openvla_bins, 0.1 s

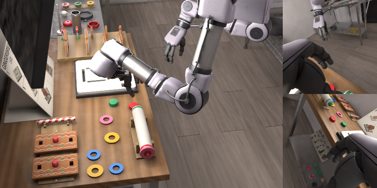R 158 -173 1839, 0 79 62, -69 45 -57, 60, tips 15 9 125, 24 84 126, 5 84 125, -11 41 66, -27 38 59. L -21 -26 1512, 33 73 60, -35 68 -65, 60, tips 15 -9 124, 24 -84 125, 5 -84 125, -11 -40 66, -27 -37 59. Base. Camera 1926, 0 -79 -61

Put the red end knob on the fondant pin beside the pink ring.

128 128 128 128 128 128 159 128 128 128 128 128 128 128 128 128 128 128 128 128 128 128 127 132 143 138 127 153 159 128 128 128 128 128 128 128 128 128 128 128 128 128 128 128 128 128 128
